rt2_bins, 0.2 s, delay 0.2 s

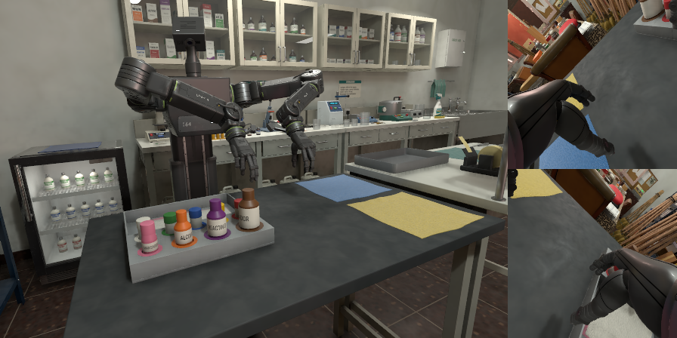R 511 25 107, 1 0 -100, 100 -1 1, 71, tips 12 -3 105, 20 81 105, 5 81 105, -8 34 55, -18 33 50. L 515 219 108, 1 0 -100, -100 1 -1, 70, tips 13 2 104, 20 -80 105, 5 -81 106, -8 -34 56, -18 -33 50. Base. Camera 1281 -312 327, -88 41 -23, 43 90 -4

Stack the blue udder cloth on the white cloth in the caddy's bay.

0 128 128 128 128 128 128 31 128 128 128 128 128 128 128 128 128 128 128 128 128 128 128 128 128 128 128 128 128 33 128 128 128 128 128 128 128 128 128 128 128 128 128 128 128 127 168 128
